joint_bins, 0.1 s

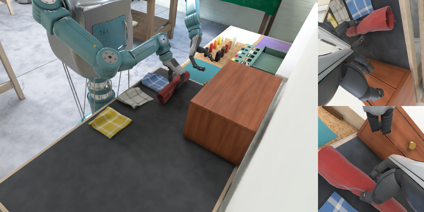R joints 70 -3 -86 88 24 -91 85, 470 104 41, 0 0 -100, 100 5 0, 23, tips 14 21 125, 20 59 126, 4 60 127. L joints 97 64 -107 118 50 -26 -59, 559 221 141, 91 4 -42, 17 88 45, 50, tips 15 -14 124, 21 -79 125, 4 -80 125. Torso joints 277. Base. Camera 926 -669 687, -43 61 -67, 78 62 6

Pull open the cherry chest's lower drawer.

128 128 129 128 128 127 128 22 128 128 128 128 128 128 128 128 128 128 128 128 128 128 128 128 132 128 128 128 128 128 128 128 128 128 128 128 128 128
